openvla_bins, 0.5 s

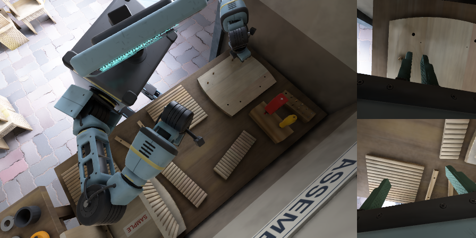R 10 63 700, 6 33 94, -47 84 -27, 110. L 326 -324 947, 36 8 93, 50 82 -27, 18. Base. Camera 880, -6 -33 -94

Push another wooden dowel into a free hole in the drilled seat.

128 128 128 128 128 128 255 190 178 84 159 140 172 42 128 128 128
